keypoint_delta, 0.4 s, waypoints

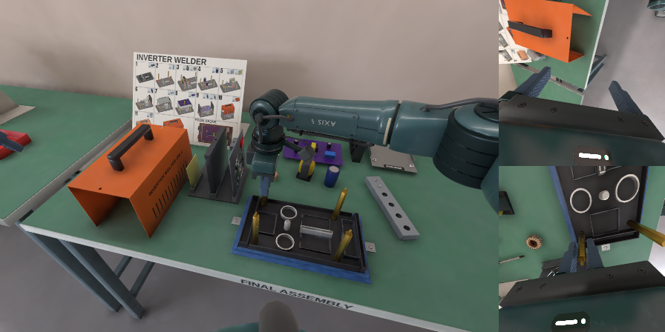R 39 411 400, 0 100 0, -22 0 -98, 20. L -377 230 234, 6 90 42, -26 42 -87, 110. Base. Head 6 41. Camera 1297, 0 65 76, 100 0 0

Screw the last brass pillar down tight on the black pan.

R500500500472500496529500504 L500500500 B500500500
